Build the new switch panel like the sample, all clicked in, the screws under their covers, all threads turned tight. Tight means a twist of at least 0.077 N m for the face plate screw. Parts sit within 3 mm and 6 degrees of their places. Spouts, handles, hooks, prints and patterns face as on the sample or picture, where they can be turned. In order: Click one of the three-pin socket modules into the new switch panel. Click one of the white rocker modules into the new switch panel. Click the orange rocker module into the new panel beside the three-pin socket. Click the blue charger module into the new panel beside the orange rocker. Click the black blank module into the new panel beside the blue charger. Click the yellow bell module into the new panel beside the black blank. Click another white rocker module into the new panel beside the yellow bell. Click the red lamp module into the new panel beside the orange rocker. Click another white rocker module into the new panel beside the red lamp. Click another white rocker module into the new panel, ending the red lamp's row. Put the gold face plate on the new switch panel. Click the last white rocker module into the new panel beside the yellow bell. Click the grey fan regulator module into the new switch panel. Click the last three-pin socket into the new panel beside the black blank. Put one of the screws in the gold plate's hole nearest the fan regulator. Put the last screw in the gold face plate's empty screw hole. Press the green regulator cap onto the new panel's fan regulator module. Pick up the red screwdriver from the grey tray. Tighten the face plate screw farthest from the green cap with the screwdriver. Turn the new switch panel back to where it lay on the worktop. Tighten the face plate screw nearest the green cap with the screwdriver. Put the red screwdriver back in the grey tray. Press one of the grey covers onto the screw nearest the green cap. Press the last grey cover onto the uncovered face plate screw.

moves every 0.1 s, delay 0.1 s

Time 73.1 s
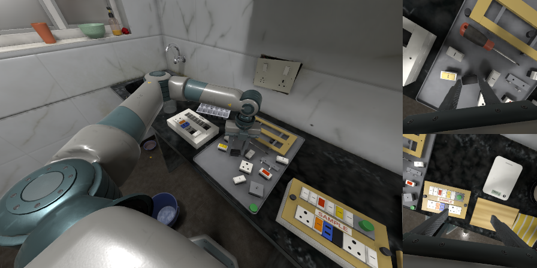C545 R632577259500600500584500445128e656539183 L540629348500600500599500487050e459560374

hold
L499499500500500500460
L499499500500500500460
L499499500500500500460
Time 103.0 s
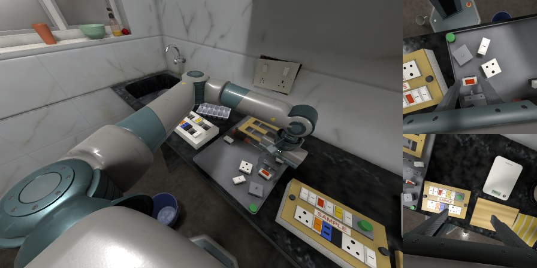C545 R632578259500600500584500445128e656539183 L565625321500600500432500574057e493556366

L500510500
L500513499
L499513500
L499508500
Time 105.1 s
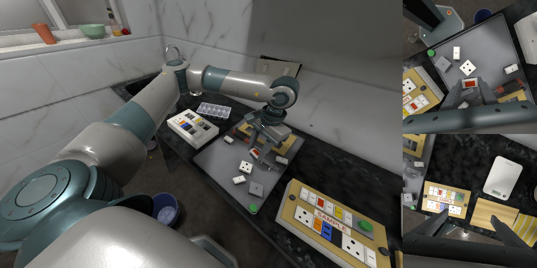C545 R632578259500600500584500445128e656539183 L552612336501600499458501591045e475549372

L451499554501525501500
L451500554501525501500
L451499554500525500500
L450500554500524500500
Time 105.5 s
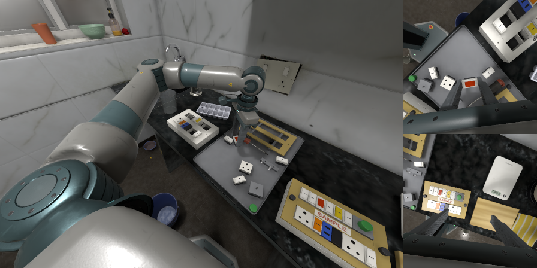C545 R632578259500600500584500445128e656539183 L538612352500600500481500598045e454550375

L450499554500525500500
L450499554501525500500
L451499554501525500500e456501493
Re501502503 L451499554501525500500e459499491
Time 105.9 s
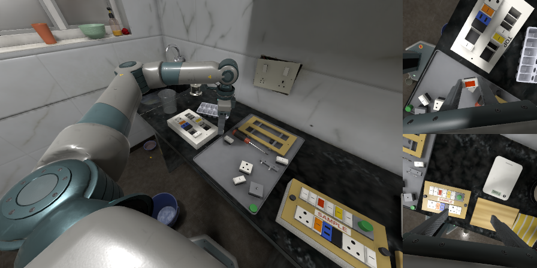C545 R632578259500600500584500445128e656539183 L522612370500600499510501600045e435551373

L451499554500525500500e463498491
L451500554500525500500
L452499554501525500500
L451500554501526500500
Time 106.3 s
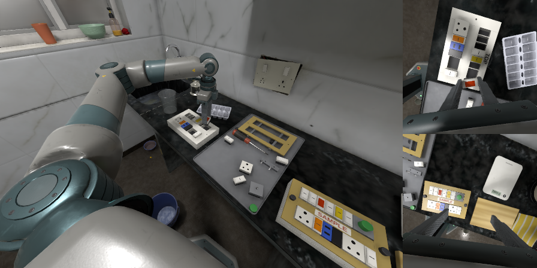C545 R632577259500600500584500445128e656539183 L504612391500600499541501591045e422551370

L455504549501525500500
L462510541501524500500
L473512528501518501500
L485509515501511501500
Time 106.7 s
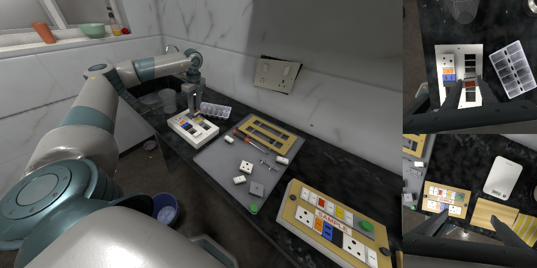C545 R632577259500600500584500445128e657539183 L490613407501600499565500576045e414552368

hold
hold
hold
hold
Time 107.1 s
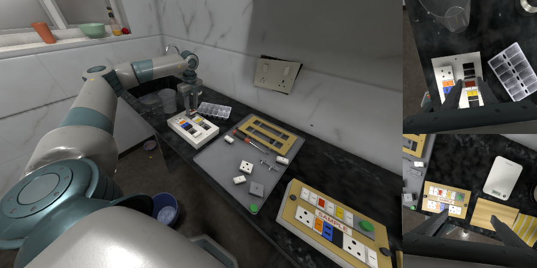C545 R632577259500600500584500445128e656539183 L486615411500600500572500569045e413553367

hold
hold
L501499499
hold
L501498499
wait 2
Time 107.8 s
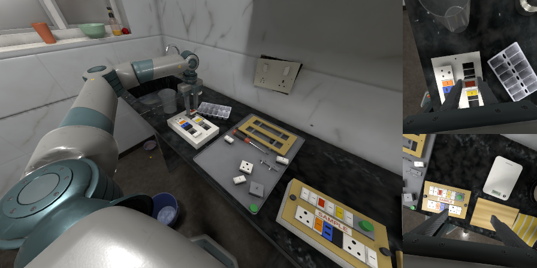C545 R632577259500600500584500445128e656539183 L486615411500600500572501569045e413553368

L500499499
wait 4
L500504498
L500508498500501499500
L500512498
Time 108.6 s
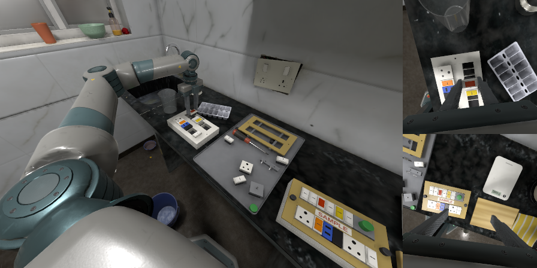C545 R632577259500600500584500445128e656539183 L486615411500600500572500569045e414553368

L499512498
L499513499501500500500
L499513499
L499515499
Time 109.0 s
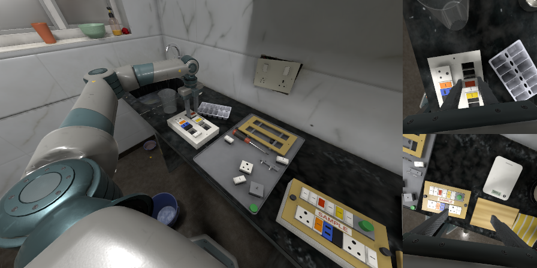C545 R632577259500600500584500445128e656539183 L487620411500600500572500569045e413555367

L500517499
L499520499
L499520499e503505501
L499519499
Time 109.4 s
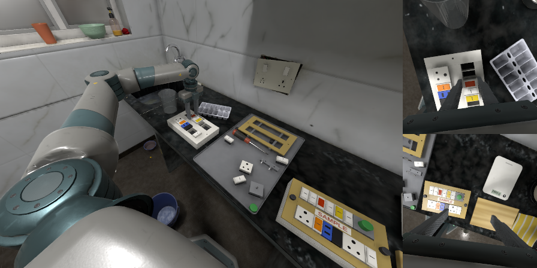C545 R632577259500600500584500445128e657539184 L487625411500600501572499569045e413557368

hold
hold
hold
hold
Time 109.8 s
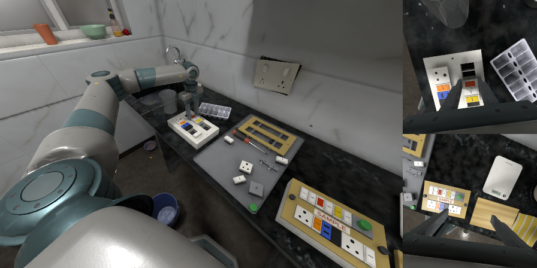C545 R632578259500600500584500445128e657539184 L487625412501600500572499569045e413557369

L499508499
L499501499
L499500499
hold
hold
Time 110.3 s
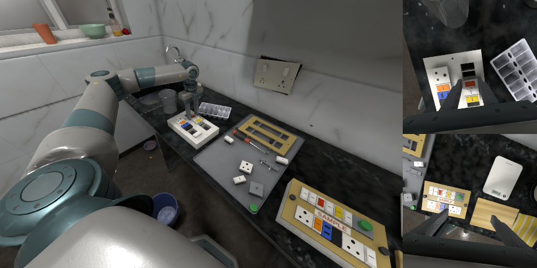C545 R632578259500600500584500445128e657539184 L487625411500600500572499569045e413557368

L499500499500500500512
hold
hold
hold
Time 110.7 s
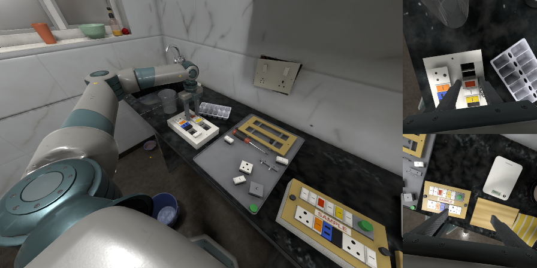C545 R632577259500600500584500445128e656539183 L487625411500600500572500569057e413557367

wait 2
L500496499500501500500
L502485497500505500500
L508473493500512500500
L522474481500524500500
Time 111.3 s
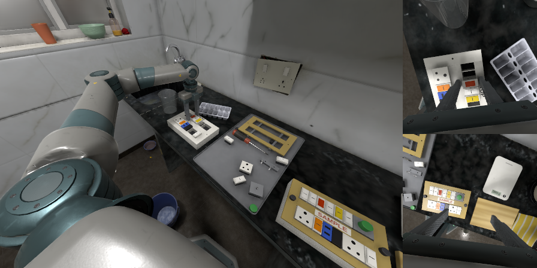C545 R632577259500600500584500445128e656539183 L487625411500600500573500569057e413556367

L538482469500535501500
L548492460500543501500
L554497456500546500500
L554498455499546500500e539498511
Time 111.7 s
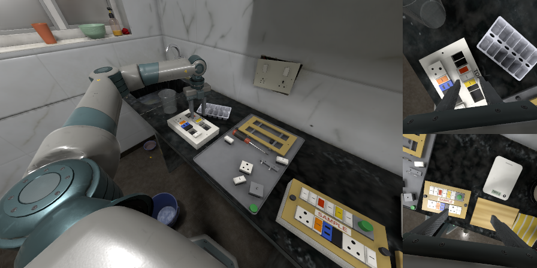C545 R632577259500600500584500445128e657539183 L497618403500600500592500539057e419554369

L554499455499546500500
L554499455500546500500
L554500455500547500500
L554503455500547500500
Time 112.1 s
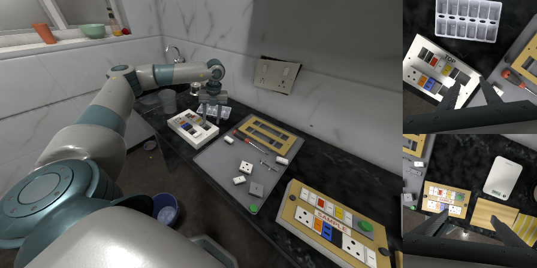C545 R632578259500600500584500445128e656539183 L515617388500600500599500487057e432554373

L551508457499546500500
L540516466499538499500
L527522477499528499500
L514520488500516499500
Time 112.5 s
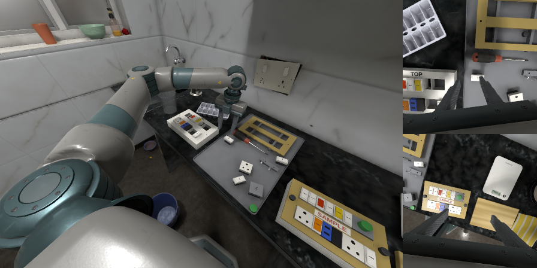C545 R632578259500600500584500445128e656539183 L532620374499600500579501439057e447555375

L505514494
hold
L499502499
hold
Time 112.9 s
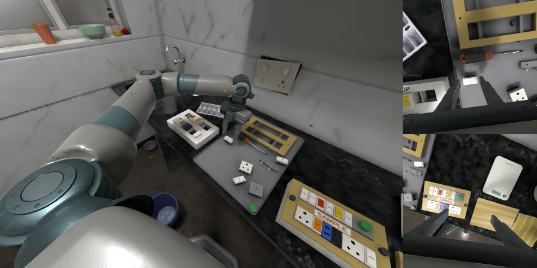C545 R632578259500600500584500445128e656539183 L536626371500600500570500428057e451559374

hold
hold
hold
L498499500
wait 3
L500505500
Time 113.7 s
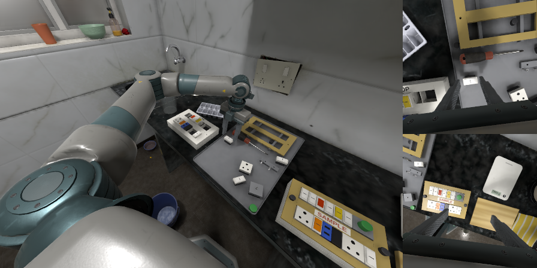C545 R632578259500600500584500445128e656539183 L536626371500600500570500428057e450559374

L500510500
L500513500
L500512500
L499508499
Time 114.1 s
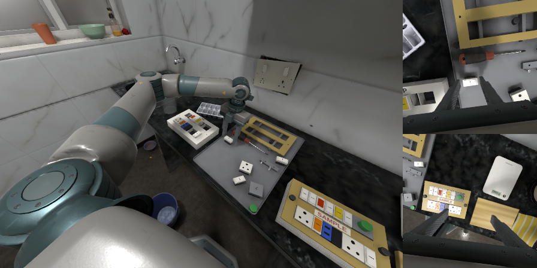C545 R632578259500600500584500445128e656539183 L536628371500600500570500428057e451560374

hold
hold
L499500500500501500460
L499500500500501500460
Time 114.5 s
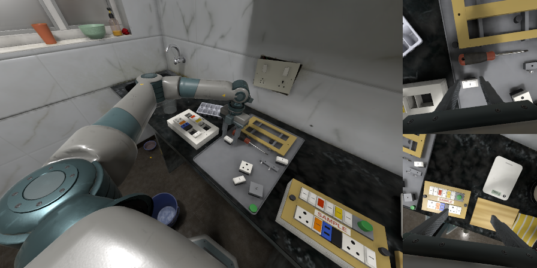C545 R632578259500600500584500445128e656539183 L536630371500600500570500428057e451561374

L499500500500500500460
L499500500500500500490
L499500500500500500490e503498500
L499500500500500500490e502498500
L499497500e502497500
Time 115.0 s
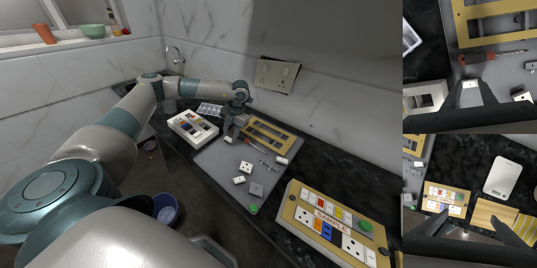C545 R632578259500600500584500445128e656539183 L536631371500600500569500428045e451561374

L499483500e501491501
Re500500502 L498467500500498500500
L492453505500491500500
L483448512500482500500
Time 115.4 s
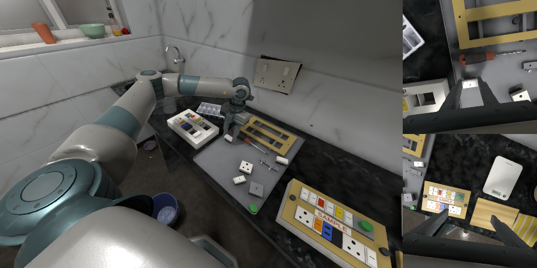C545 R632578259500600500584500445128e656539183 L536628372500600500569500428045e451558374

L468461524500471500500
L455476535500464500500
L447490542500460500500
L444496544500458500500
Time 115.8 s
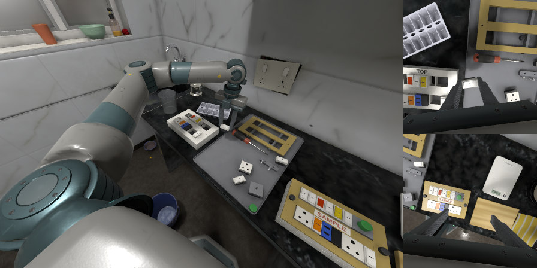C545 R632578259500600500584500445128e656539183 L528613378500600500587500450045e443551375

L444498544500458500500
L444499544500458500500
L444499544500458500500
L444499544501457500500
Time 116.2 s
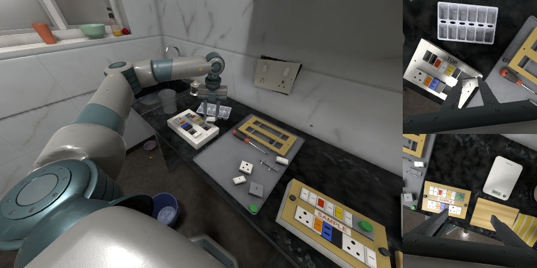C545 R632578259500600500584500445128e656539183 L510612393500600499600500496045e428551372

L444500544501457500500
L445502543501457501500
L453507537500461501500
L463512529500467501500e487503496
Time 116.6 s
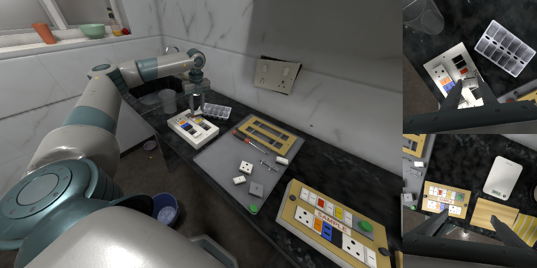C545 R632578259500600500584500445128e656539183 L492612408500600499589500545045e416552369

L478511517501479500500e493502498
L489506508
L496501501501497500500
L499499499
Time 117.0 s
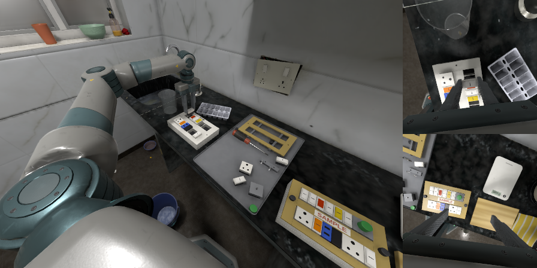C545 R632578259500600500584500445128e656539182 L482616416500600500572500569045e412553367

hold
hold
hold
hold
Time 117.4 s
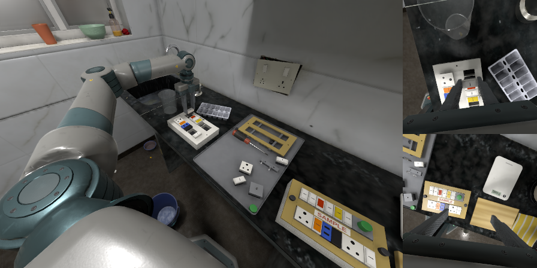C545 R632578259500600500584500445128e656539183 L482616416500600500572500569045e412553367

L500498498
hold
hold
L500499499
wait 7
L500505499
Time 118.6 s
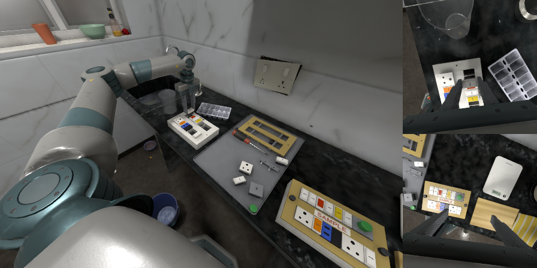C545 R632578259500600500584500445128e656539183 L482616416500600500572500569045e412553367

L500510498
L500515498
L499516499
L499518499
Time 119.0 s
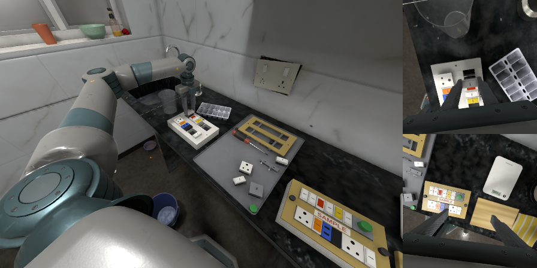C545 R632578259500600500584500445128e656539183 L482619415500600500572500569045e412554367

L499520499
L500522499
L499525499
L499520499
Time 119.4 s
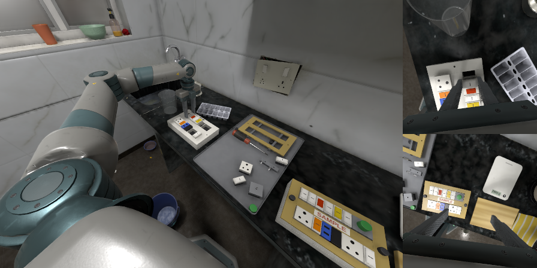C545 R632578259500600500584500445128e656539183 L482625416500600500572500569045e412557368

hold
L499516499
hold
hold
L499508499
